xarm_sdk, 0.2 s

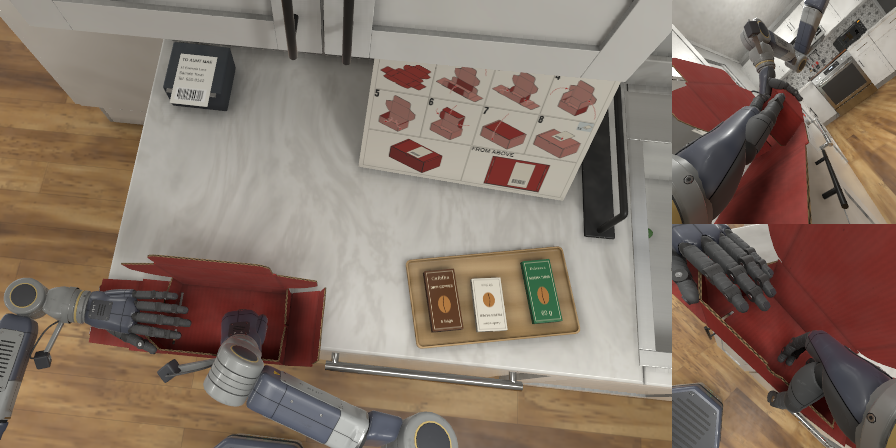R 456 -17 936, -24 -3 -97, 95 22 -24, 48, tips 15 10 124, 23 72 125, 6 75 124, -10 41 65, -22 39 59. L 479 143 906, 3 -67 -74, 6 74 -67, 31, tips 56 -104 75, 27 -145 92, 4 -153 102, -18 -145 97, -40 -124 84. Base. Camera 381 -195 1990, 30 3 -95, 11 -99 1
right.set_servo_cartesian([455.9, -16.7, 936.4, -166.0, -1.6, 102.7])
right.set_gripper_position(424)
right.move_thumb(14.9, 10.4, 124.2)
right.move_index(23.1, 71.7, 124.7)
right.move_middle(6.0, 74.9, 124.1)
right.move_ring(-9.7, 40.5, 65.0)
right.move_little(-21.6, 39.1, 58.5)
left.set_servo_cartesian([478.8, 142.5, 906.4, -138.2, 3.4, 178.6])
left.set_gripper_position(272)
left.move_thumb(56.0, -103.5, 74.6)
left.move_index(27.3, -145.2, 92.1)
left.move_middle(4.1, -153.2, 102.0)
left.move_ring(-17.7, -144.5, 96.9)
left.move_little(-40.0, -123.7, 84.2)
base.move(0.0, 0.0, 0.0)

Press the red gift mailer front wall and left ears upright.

right.set_servo_cartesian([452.6, -17.7, 933.0, -165.2, -1.6, 102.7])
right.set_gripper_position(554)
right.move_thumb(14.6, 8.4, 124.1)
right.move_index(23.6, 86.7, 124.7)
right.move_middle(6.0, 86.5, 125.1)
right.move_ring(-9.7, 40.6, 65.2)
right.move_little(-21.1, 39.1, 59.0)
left.set_servo_cartesian([479.4, 141.5, 900.2, -139.0, 1.9, 178.6])
left.set_gripper_position(265)
left.move_thumb(54.3, -104.6, 75.0)
left.move_index(27.3, -144.4, 94.3)
left.move_middle(4.1, -152.8, 102.4)
left.move_ring(-18.1, -144.8, 97.6)
left.move_little(-40.5, -117.2, 91.4)
